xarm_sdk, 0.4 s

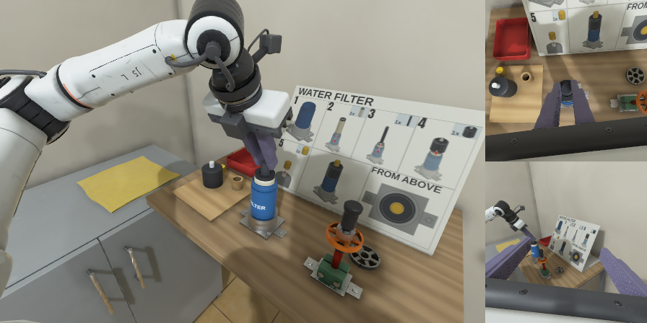R 317 -306 381, 66 74 -14, 71 -68 -20, 128. L 493 241 175, 51 0 -86, 0 -100 0, 19. Base. Head 35 30. Camera 144 52 395, 71 50 -49, 58 -82 0
right.set_servo_cartesian([316.9, -305.9, 380.7, -125.4, -75.5, -7.3])
right.set_gripper_position(850)
left.set_servo_cartesian([492.7, 241.3, 174.8, 179.8, -30.5, 0.2])
left.set_gripper_position(124)
base.move(0.0, 0.0, 0.0)
head.move(35.2, 29.5)

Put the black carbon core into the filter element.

right.set_servo_cartesian([316.7, -306.0, 380.7, -125.4, -75.5, -7.3])
left.set_servo_cartesian([492.3, 241.3, 162.9, 179.7, -30.4, 0.2])
left.set_gripper_position(390)
base.move(-0.1, 0.0, 0.0)
